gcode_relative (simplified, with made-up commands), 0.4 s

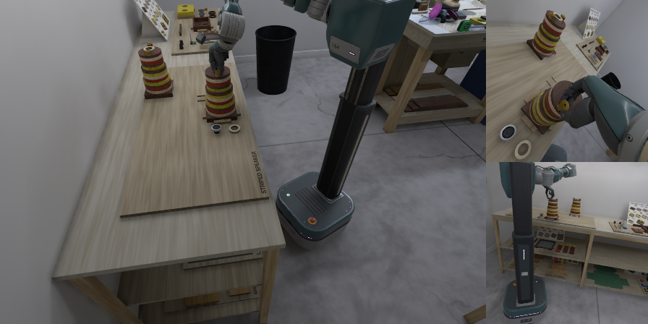R 466 -257 1096, 0 -2 -100, -6 -100 2, 15, tips 12 32 123, 24 63 125, 6 60 123, -10 43 56, -22 42 51. Base. Camera 890 630 1584, -36 -60 -71, -85 52 -1

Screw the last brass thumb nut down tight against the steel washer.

G91 G1 X1.0 Y-0.1 Z-0.1 A0.0 B0.0 C0.0 S20.8
M100 (thumb) -5.8 -15.8 4.0
M100 (index) 1.6 10.9 2.2
M100 (middle) 0.3 7.9 2.2
M100 (ring) 0.3 -1.4 0.3
